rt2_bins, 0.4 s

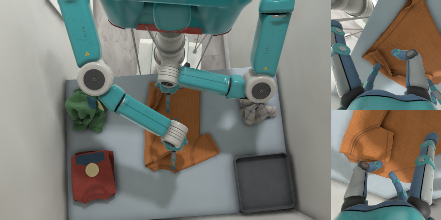R 490 52 882, 13 4 -99, -2 100 4, 24, tips 0 -19 123, 92 0 113, 0 19 123, -96 0 109. L 270 14 872, 0 1 -100, -2 100 1, 39, tips 0 26 123, 96 0 109, 0 -26 123, -96 0 108. Base. Camera 500 17 1932, -13 -1 -99, -8 100 0

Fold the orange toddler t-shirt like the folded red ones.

0 128 128 128 128 128 128 207 128 128 128 128 128 128 128 128 128 128 128 128 128 128 128 128 128 128 177 128 128 128 128 128 128 128 128 128 128 128 128 128 127 132
